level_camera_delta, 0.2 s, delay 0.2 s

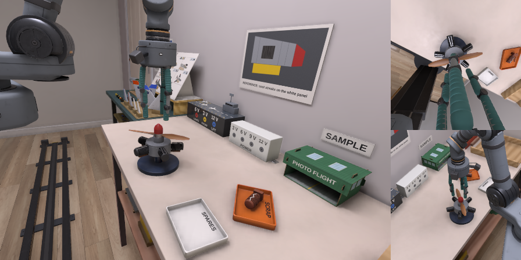R -102 175 584, 0 100 0, 95 0 31, 58. Base. Camera 1155, 2 36 93, 100 -6 0

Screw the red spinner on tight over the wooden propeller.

R501480500500500500500 B500500500
